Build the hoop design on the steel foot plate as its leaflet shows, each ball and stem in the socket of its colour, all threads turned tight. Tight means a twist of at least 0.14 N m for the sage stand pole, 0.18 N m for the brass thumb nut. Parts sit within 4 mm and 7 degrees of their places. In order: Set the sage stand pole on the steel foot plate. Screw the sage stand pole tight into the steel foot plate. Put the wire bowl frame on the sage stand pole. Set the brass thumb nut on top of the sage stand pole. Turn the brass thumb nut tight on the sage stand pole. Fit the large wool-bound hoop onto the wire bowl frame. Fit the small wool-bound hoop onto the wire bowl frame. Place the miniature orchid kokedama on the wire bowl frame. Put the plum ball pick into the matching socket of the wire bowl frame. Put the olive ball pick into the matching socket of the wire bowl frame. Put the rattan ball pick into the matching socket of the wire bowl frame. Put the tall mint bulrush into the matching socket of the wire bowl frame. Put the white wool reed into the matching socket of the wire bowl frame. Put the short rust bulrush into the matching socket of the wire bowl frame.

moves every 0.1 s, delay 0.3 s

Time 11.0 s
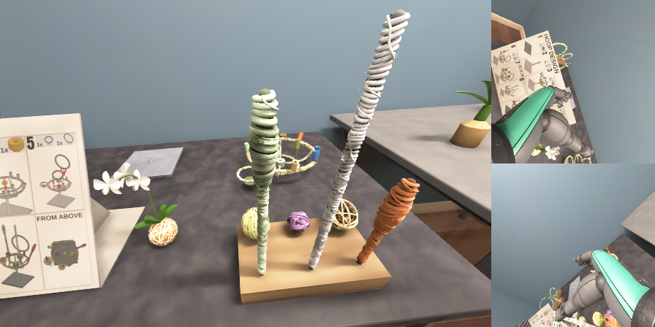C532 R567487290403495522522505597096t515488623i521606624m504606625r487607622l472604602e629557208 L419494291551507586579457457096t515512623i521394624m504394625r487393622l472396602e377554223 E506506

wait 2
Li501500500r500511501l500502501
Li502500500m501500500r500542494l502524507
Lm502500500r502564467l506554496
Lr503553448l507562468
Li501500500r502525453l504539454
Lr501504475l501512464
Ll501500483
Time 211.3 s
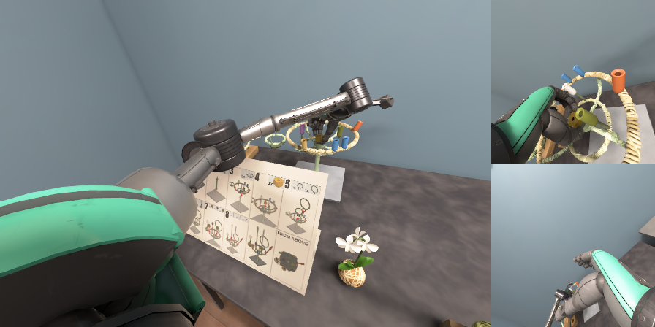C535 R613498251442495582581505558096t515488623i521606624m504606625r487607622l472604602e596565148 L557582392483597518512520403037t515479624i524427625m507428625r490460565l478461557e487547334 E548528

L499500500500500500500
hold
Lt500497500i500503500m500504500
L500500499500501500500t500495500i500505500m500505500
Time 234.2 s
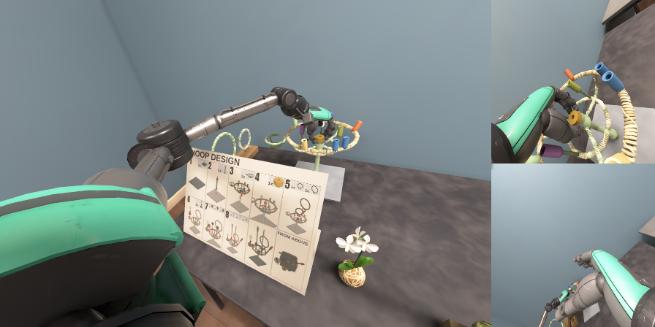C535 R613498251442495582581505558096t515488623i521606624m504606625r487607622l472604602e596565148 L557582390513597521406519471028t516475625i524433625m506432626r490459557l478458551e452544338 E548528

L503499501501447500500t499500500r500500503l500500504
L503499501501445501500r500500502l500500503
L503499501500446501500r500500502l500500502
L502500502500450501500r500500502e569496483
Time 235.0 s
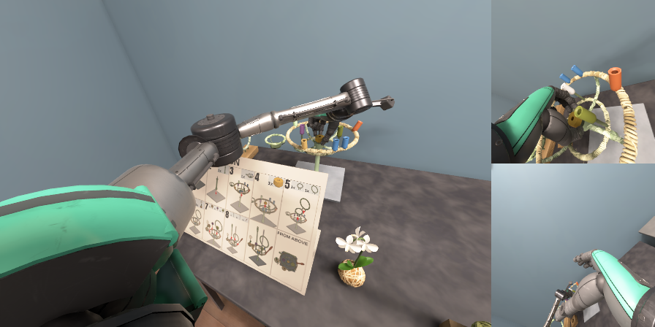C535 R613499251442495582581505558096t515488623i521606624m504606625r487607622l472604602e596565148 L557583392483597517511519402036t515479624i524428625m506427626r490460564l478461558e486544335 E548528

hold
L499500500500500500500
hold
Lt500495500i500504500m500506500
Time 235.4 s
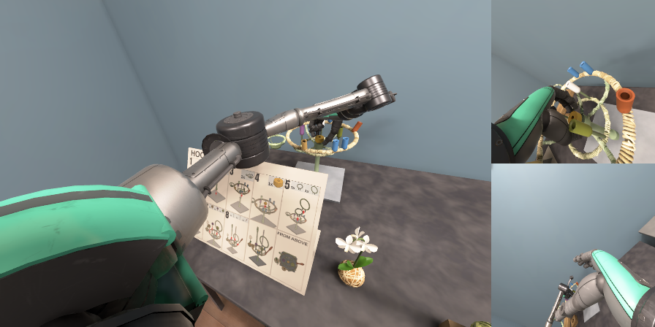C535 R613499251442495582581505558096t515488623i521606624m504606625r487607622l472604602e596566148 L557582391478597513534520408036t515479624i524428625m506427626r490460566l478461560e497543331 E548528

L500500500500501500500
Li500504500
L500499500500502500500t500496500i500504500m500505500
Lt500501500i500504500
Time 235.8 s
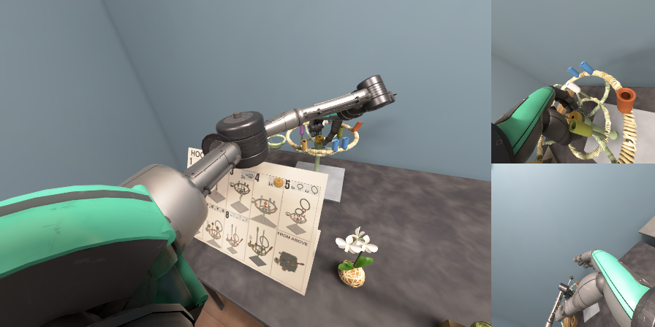C535 R613499251442495582581505558096t515488623i521606624m504606625r487607622l472604602e596566148 L557583391478597513534520408035t515478624i524428625m506428626r490460566l478461560e497543331 E548528

L499500500500502500500i500504500m500501499
L499500499500512500500t500495499i499500500m500502499l501500499
L499500498500529500500t501488497i499501499m500504498r500500497l501500497
L498499498500543500500t501486497i499503499m500507498e441501520
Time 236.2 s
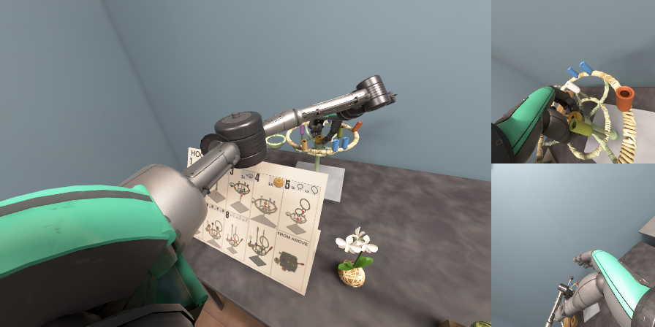C535 R613499251442495582581505558096t515488623i521606624m504606625r487607622l472604602e596566148 L558582391478597514532520407026t515475625i524434625m506434626r490460566l478461560e496543331 E548528

L497499499500551499500r500500497
L497499499500554499500t499488497m500507497r500500497l501500497
L497499499500554500500t498488497r500500497e441499502
L497500500499551500500
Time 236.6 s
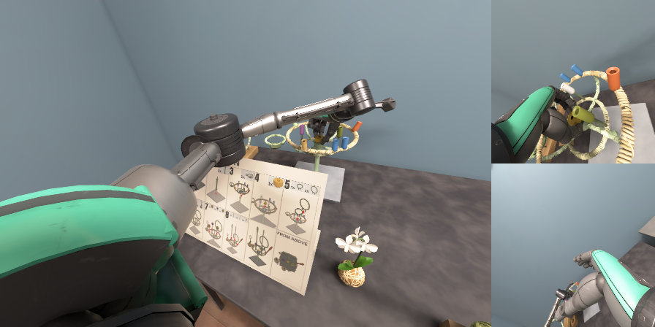C535 R613499251442495582581505558096t515488623i521606624m504606625r487607622l472604602e596565148 L557583391484597521495520402022t517473624i523436624m506435625r490460564l479461557e481544337 E548528

L497499500499545499500r500500497l500500498e469496498
L497499501499541498500
L498499502500538498500
L498499502500537499500t498490497r499499498l500499498
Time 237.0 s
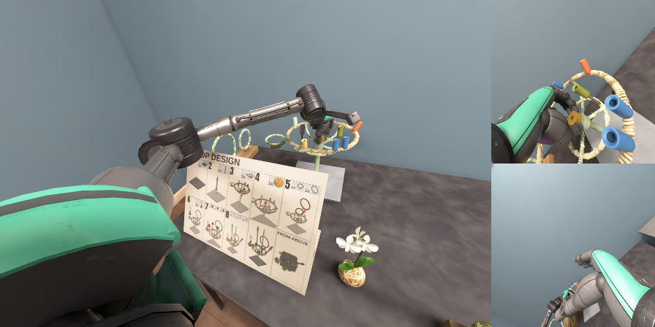C535 R613498251442495582581505558096t515488623i521606624m504606625r487607622l472604602e596565148 L557583390502597525428519433021t517472624i523437625m506435625r491460560l480461555e457544338 E548528

L499499502500536499500
L500499502500529498500
L500498501499515498500
Lt497489497r500498499l500499499
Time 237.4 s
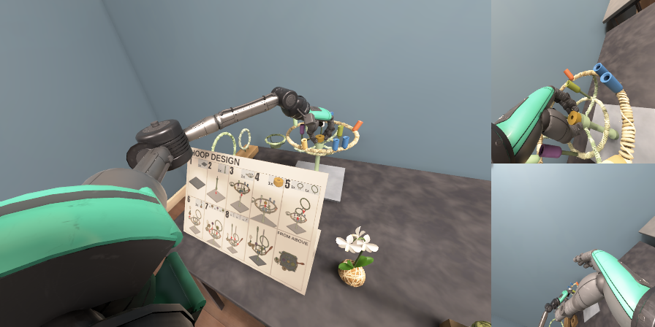C535 R613498251442495582581505558096t515488623i521606624m504606625r487607622l472604602e596565148 L556583390515597519403519482021t517472624i523436625m506435625r490460558l479461553e453544338 E548528

hold
hold
L501499501500499500500t498495499i500501500m500504499r500501500
L501499501500496500500t501500500i500500501m500501500l500501501
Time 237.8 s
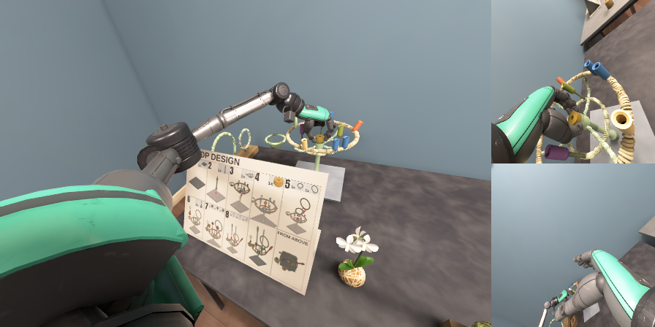C535 R613498251442495582581505558096t515488623i521606624m504606625r487607622l472604602e596565148 L556582390521597514402520507022t517472624i523437625m506435625r490459557l479459552e457546338 E548528

L501499500500484500500t500501500i500499500m500499500e490492500
L502499500500471501500t500501500i500498500m500498500
L502499499500465500500t500501500i500497500m500497500
L502500498500464500500t500502500i500497500m500497500
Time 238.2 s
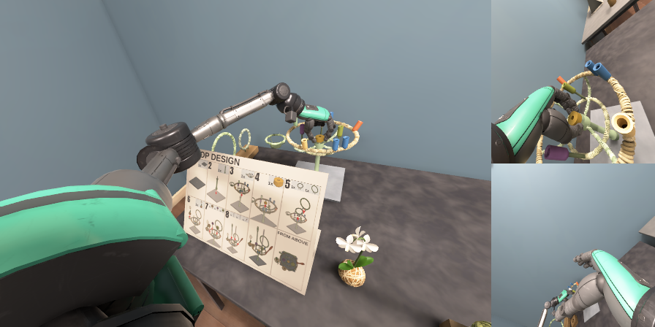C535 R613498251442495582581505558096t515488623i521606624m504606625r487607622l472604602e596565148 L557582390520597515402520502024t517474624i523436625m506434625r490459556l478459551e457546338 E548528

L502500499500463500500t500503500i500496500m500497500
L503499500501460500500
L503499500501453500500i500497500m500497500r500500503l501500502
L503499501501448501500t499501500i500498500r500501504l501501504
